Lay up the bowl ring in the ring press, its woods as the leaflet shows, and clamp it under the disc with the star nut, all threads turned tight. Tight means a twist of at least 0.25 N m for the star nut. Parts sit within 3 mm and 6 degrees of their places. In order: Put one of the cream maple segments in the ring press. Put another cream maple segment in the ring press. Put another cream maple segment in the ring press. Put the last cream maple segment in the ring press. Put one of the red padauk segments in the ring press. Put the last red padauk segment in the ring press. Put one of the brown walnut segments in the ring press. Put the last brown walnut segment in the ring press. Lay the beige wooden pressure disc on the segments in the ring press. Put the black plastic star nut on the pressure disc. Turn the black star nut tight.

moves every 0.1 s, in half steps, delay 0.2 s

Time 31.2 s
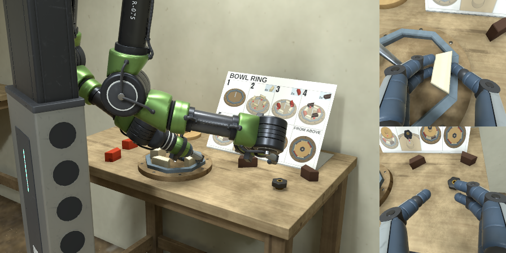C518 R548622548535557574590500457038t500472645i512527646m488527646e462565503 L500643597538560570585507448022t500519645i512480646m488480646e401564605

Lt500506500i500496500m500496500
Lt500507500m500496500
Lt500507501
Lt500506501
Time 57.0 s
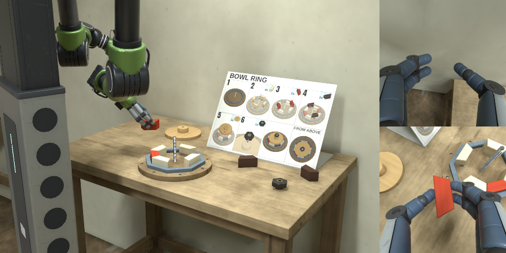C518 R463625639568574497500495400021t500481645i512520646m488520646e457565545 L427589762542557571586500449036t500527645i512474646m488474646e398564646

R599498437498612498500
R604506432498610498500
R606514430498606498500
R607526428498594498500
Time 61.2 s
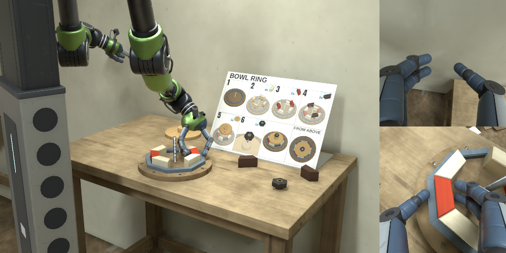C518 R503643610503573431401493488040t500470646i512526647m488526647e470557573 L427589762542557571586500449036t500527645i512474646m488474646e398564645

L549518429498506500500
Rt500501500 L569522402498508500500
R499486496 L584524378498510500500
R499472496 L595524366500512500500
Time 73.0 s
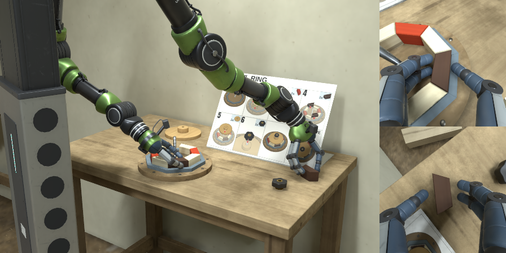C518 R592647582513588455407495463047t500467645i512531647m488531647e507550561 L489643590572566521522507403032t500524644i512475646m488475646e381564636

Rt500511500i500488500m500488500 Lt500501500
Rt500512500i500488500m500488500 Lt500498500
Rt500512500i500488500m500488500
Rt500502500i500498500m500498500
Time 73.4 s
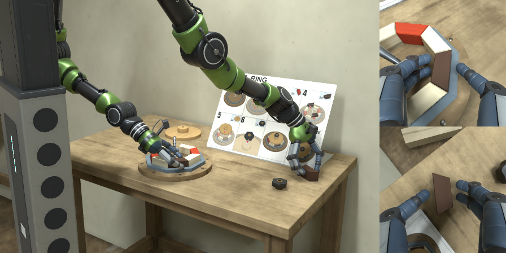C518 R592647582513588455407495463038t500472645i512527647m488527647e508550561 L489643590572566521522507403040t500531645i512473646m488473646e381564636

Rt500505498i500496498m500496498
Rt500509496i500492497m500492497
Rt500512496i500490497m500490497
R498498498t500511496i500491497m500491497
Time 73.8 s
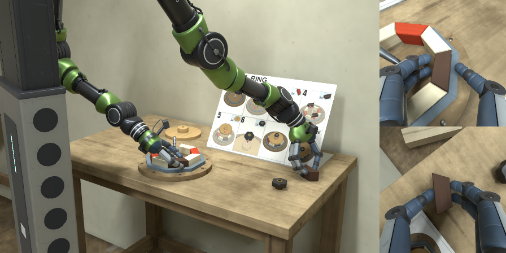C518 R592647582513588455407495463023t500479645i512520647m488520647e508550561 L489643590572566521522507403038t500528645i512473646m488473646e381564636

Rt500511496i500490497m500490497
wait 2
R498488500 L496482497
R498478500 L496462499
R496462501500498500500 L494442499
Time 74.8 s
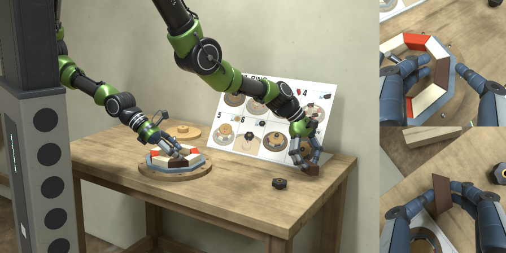C518 R592641583514588455408495462021t500480645i512519646m488519646e503553559 L488634590571567521522507403043t500531645i512471646m488471646e378563638

R416412530500474500500 L451366547496490509500
R394418537500466500500 L451366568496488511500
R377428544498460500500 L454374584495488513500
R363442549498454500500 L461390598495488515500
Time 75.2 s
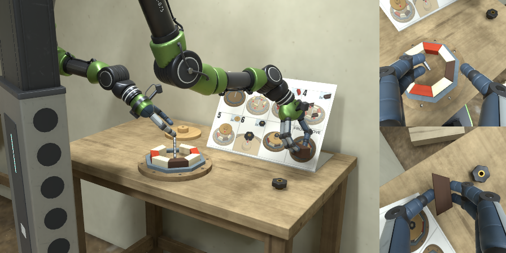C518 R582628586519588457413495452021t500480645i512519646m488519646e490560552 L481614595567571522526506404057t500538645i512464646m488464646e368558644

R355452552500448500500 L469408602495488515500
R348464554500444502500 L479430604495488515500
R346474554500440502500 L485446601493488513500
R346484556500440502500 L491462604493488513500
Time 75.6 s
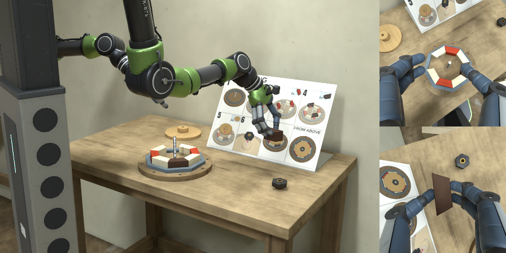C518 R560618595530588463429495430021t500480645i512519646m488519646e473565542 L475596611559577524531505405058t500538645i512464646m488463646e354553637

R346492556500438502500 L494472607493488513500
R346500556500438502500 L499484616493488513500
R346506556500440500500 L503496625493486515500
R346516556502442500500 L510512639492486517500
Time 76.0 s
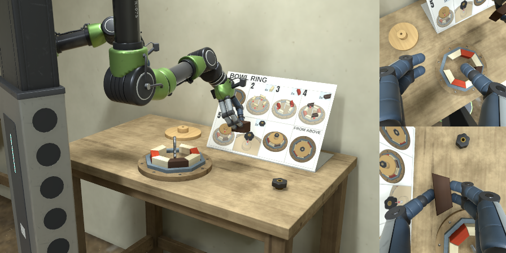C518 R535615604541588475456495410021t500480645i512519646m488519646e461567530 L473590628552582524537503407058t500538645i512464646m488463646e352553615

R347524556502446502500 L517530646490484518500
R347536556502450502500 L524550652490484520500
R352546555500454502500 L529568649490484520500
R363558551500460502500 L535586638488484518500
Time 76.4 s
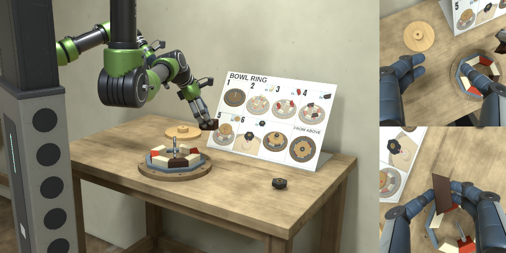C518 R510617613547588490488495401021t500480645i512519646m488519646e459566519 L474593651543588523544502410058t500538645i512464646m488463646e372560604

R379564544500468502500 L540600623489486516500
R407564534502478502500 L544612605491486514500
R434554523502486502500 L547618587493488513500
R463536511 L547620569494490511500
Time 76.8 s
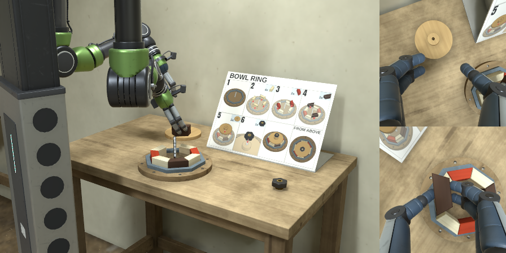C518 R489626622548588499509494401021t500480645i512519646m488519646e462566519 L480607673532593519551500414058t500538645i512464646m488463646e392566614

L545614550496492507500
L536594532497494505500
L525570517
L515542507
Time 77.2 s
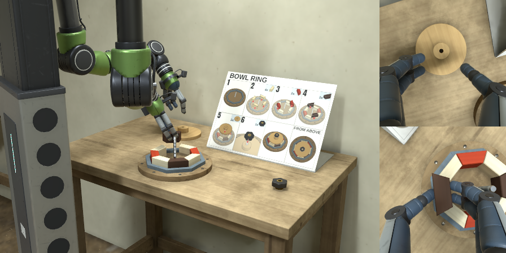C518 R483632624547588502514495401021t500480645i512519646m488519646e463566521 L488627685525595517556500417058t500538645i512464646m488463646e404566627

R498500498
hold
hold
L498498498
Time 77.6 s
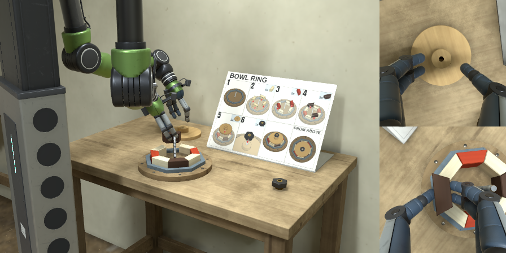C518 R482632624547588502514495401021t500480645i512519646m488519646e463566521 L490634687524596516556500417058t500538645i512464646m488463646e408566631

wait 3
R498500498
hold
hold
R498504500498500500500
R497510504496500499500
R497518504
R498524502
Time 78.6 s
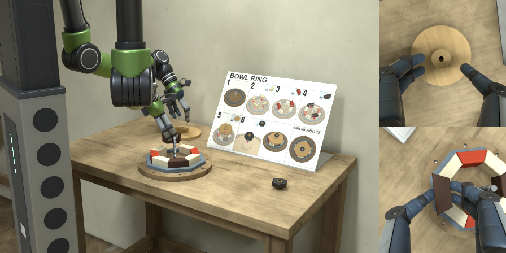C518 R482632624547588502514495401021t500480645i512519646m488519646e463566521 L490634687524596517556500417058t500538645i512464646m488463646e408566631

R498528500
R499526496
R501524494
R500520492
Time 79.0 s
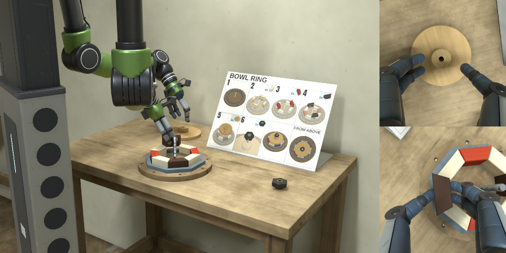C518 R482636625547588500514493401021t500480645i512519646m488519646e463566523 L490634687524596517556500417058t500538645i512464646m488463646e408566631

R500520490
R500518492
R499518494
R501518496
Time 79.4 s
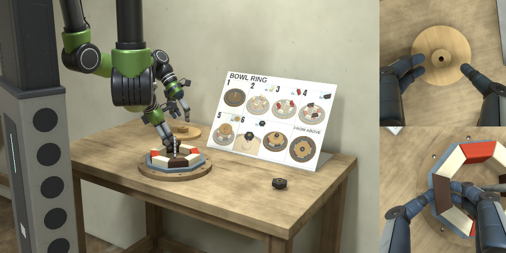C518 R482640624547588500514493401021t500480645i512519646m488519646e463566523 L490634687524596517556500417058t500538645i512464646m488463646e408566631

hold
R498506500
hold
hold
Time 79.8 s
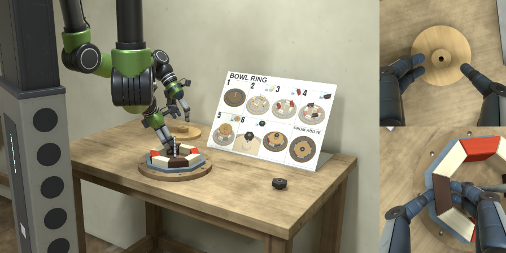C518 R483643623547588500514493401021t500481644i512519646m488519646e463566524 L490634687524596517556500417058t500538645i512464646m488463646e408566631

hold
R498498498
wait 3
Rt500506498i500494498m500494498 L500512502
R500500500t500501500i500499500m500499500 L503528505
Rt500499500i500501500m500501500 L505546507
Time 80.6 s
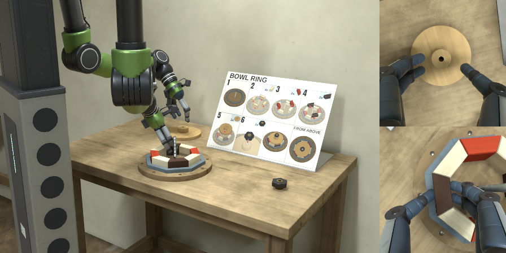C518 R482643624547588500514493401021t500481644i512519646m488519646e463566524 L490634687524596517556500417058t500538645i512464646m488463646e408566631

R500500500t500498500i500503500m500503500 L505552507
Rt500496500i500503500m500503500 L503550505
Rt500494500i500506500m500505500 L500540502
Rt500493501
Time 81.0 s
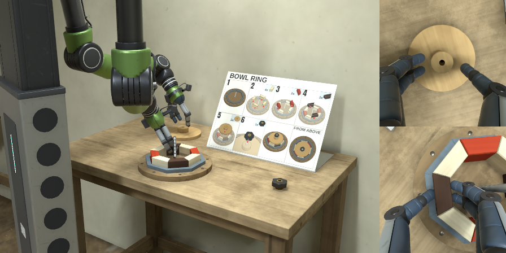C518 R483643624547588501514493401024t500480645i512520647m488520647e463566524 L491639688524596517556500417058t500538645i512464646m488463646e410566633

Rt500492501i500503500m500503500 L498510498
Rm500502500
Rt500494501 Lt500496500i500504500m500504500
Rt500499501 Lt500488500i500512500m500512500
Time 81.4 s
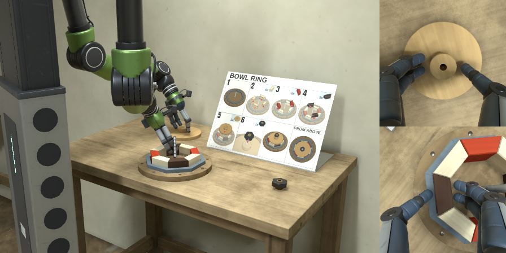C518 R483643624547588501514493401035t500474645i512526647m488525647e463566524 L491646688524596517556500417058t500538645i512464646m488463646e411565634

Rt500502500 Lt500488500
Rt500503500 Lt500488500i500512500m500512500
Lt500501500i500512500m500508500
Lt500497499i500501499m500502499
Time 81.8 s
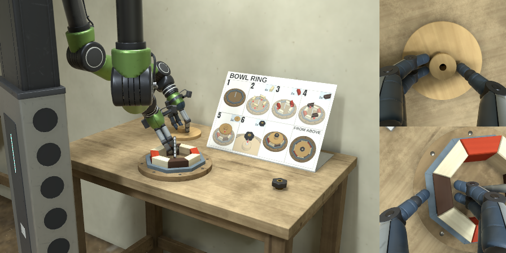C518 R483643624547588500514493401040t500469646i512526647m488527647e463566524 L491646688524596517556500417044t500531645i512470646m488470646e411565634

Lt500491497i500503498m500505498
Lt500485496i500504498m500506498
Lt500489497m500505498
Lm500507499
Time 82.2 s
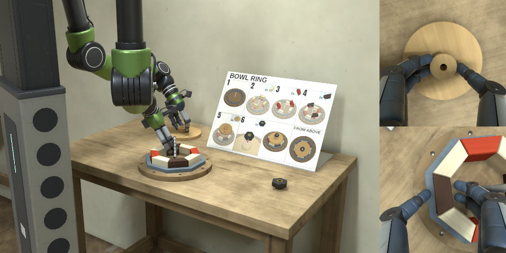C518 R483643624547588500514493401037t500472645i512526647m488527647e463566524 L491646688524596517556500417038t500529645i512475647m488474647e411565634

Lt500491498m500508498
Li500507498
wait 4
L500496498
hold
hold
R498482498
R498466498 L500494498
R500452500 L500480498
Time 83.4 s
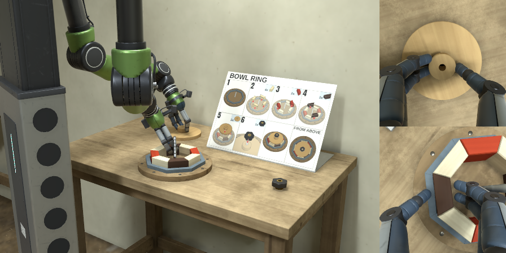C518 R483643624547588500514493401037t500472645i512526647m488527647e463566524 L491646688524596517556500417037t500527645i512475646m488473646e411565634

R507446504504502499500t500496500i500504500m500504500 L499458496
R526442512515506495500t500488500i500512500m500512500 L497430485500506500500
R552442517529510490500t500489500 L496406471500512500500
R584444507542514482500 L496392440500520500500t500490497i500507498m500509498
